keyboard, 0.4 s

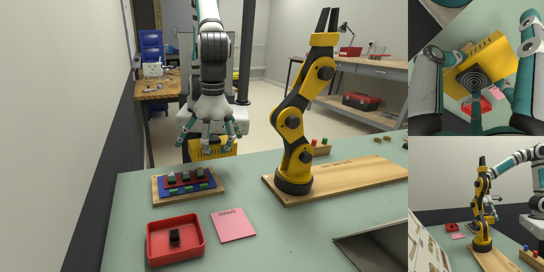R 22 279 517, 1 100 0, 26 0 -97, 58, tips 0 -39 146, 95 -31 143, 21 29 146, -21 30 146, -95 -31 143. Base. Camera 1188, 0 44 90, 100 1 0

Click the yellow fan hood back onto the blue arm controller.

> a64 f2 s45 x15
